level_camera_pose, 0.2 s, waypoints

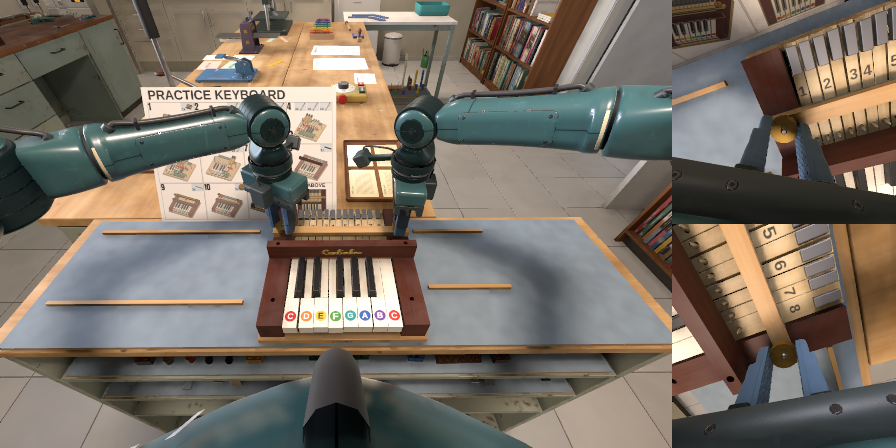R 125 395 400, 1 100 0, 12 -1 99, 26. L -106 393 398, -1 100 0, 85 1 -52, 27. Base. Head 0 45. Camera 488, 0 70 71, 100 0 0
R531599350501600500512499599026 L474598350499600500585501448027 B500500500 E500500

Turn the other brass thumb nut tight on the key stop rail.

R531599350501600501512499599033 L474598349500600500585500447034
